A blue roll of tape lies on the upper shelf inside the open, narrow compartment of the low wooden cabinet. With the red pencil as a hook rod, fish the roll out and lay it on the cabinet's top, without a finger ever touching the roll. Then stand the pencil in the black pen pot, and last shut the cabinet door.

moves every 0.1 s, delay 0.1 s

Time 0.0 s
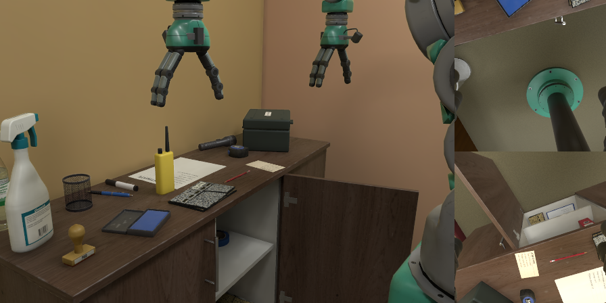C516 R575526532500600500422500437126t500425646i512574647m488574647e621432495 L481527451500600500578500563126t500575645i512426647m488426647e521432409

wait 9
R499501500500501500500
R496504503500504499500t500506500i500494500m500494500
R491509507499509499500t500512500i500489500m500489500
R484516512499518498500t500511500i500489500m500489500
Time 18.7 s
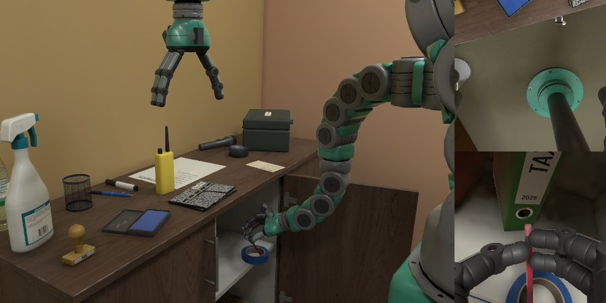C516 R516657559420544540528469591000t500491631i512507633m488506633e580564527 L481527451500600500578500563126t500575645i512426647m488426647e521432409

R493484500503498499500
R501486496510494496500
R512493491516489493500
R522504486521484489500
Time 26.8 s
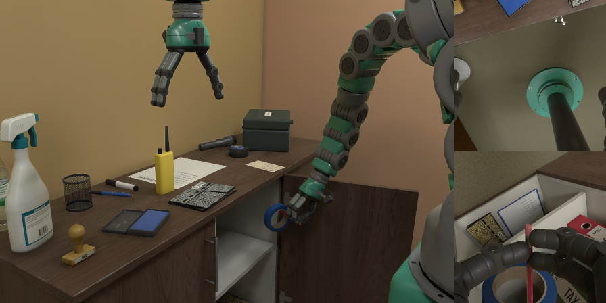C516 R557636537453587484430453446000t500491631i512507633m488506633e597513538 L481527451500600500578500563126t500575645i512426647m488426647e521432409

R518454487495501501500e519459491
R515452489495501502500e518459489
R511452489496501503500e514460486
R505452493497501503500e510461484
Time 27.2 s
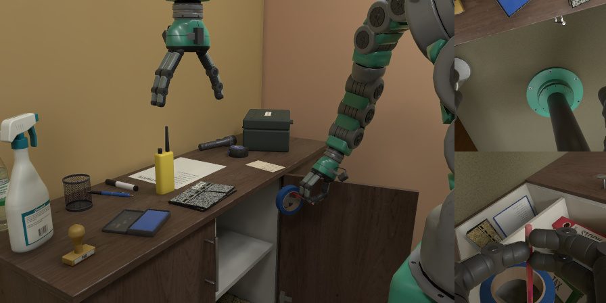C516 R564616531451585480430448451000t500491631i512507633m488506633e605495533 L481527451500600500578500563126t500575645i512426647m488426647e521432409

R499453496497501503500
R490454500497501504500
R483459504497501504500
R474465508497500504500
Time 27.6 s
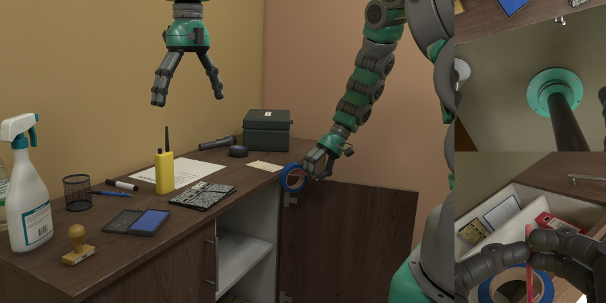C516 R564596529447582478431443454000t500491631i512507633m488506633e608479525 L481527451500600500578500563126t500575645i512426647m488426647e521432409

R468472513498501503500
R462479515498501503500
R459486518499501503500
R457492520499501503500
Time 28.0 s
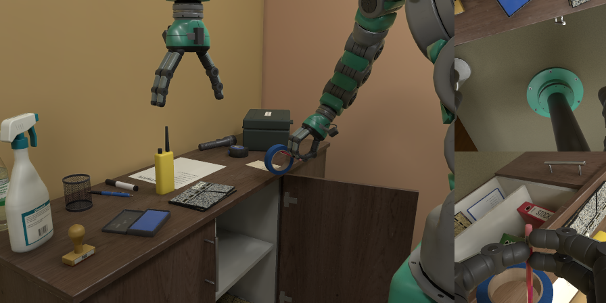C516 R551583534444579476433439457000t500491631i512507633m488506633e600473521 L481527451500600500578500563126t500575645i512426647m488426647e521432409

R458496520
R459499521500501502500
R461503520
R464505519501501502500
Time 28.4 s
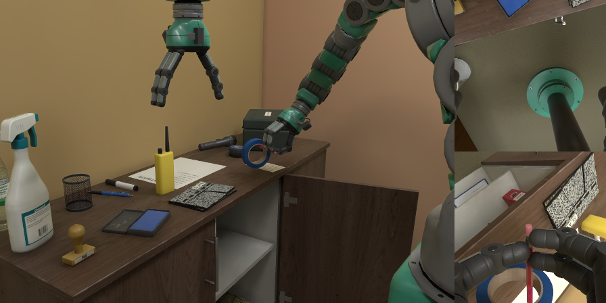C516 R535581542442578475434438458000t500491631i512507633m488506633e591478525 L481527451500600500578500563126t500575645i512426647m488426647e521432409

R465505519
R469506517
R473505516
R477504514501502502500
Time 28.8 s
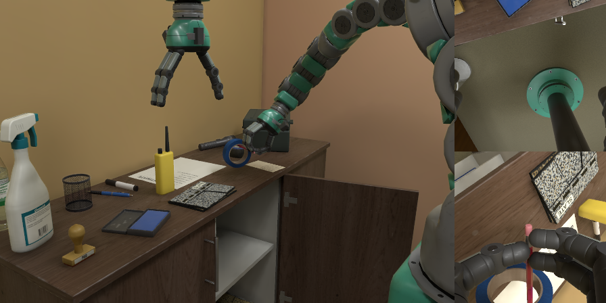C516 R519583549442577475435437458000t500491631i512507633m488506633e586486530 L481527451500600500578500563126t500575645i512426647m488426647e521432409

R483504511
R488502508
R493502505i500491497
hold
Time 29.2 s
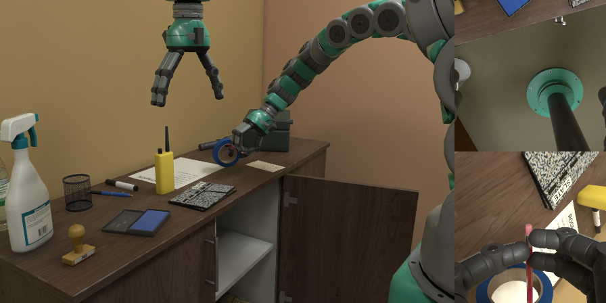C516 R510585555440577476435436459000t500491631i512507633m488506633e584492534 L481527451500600500578500563126t500575645i512426647m488426647e521432409

hold
hold
hold
hold
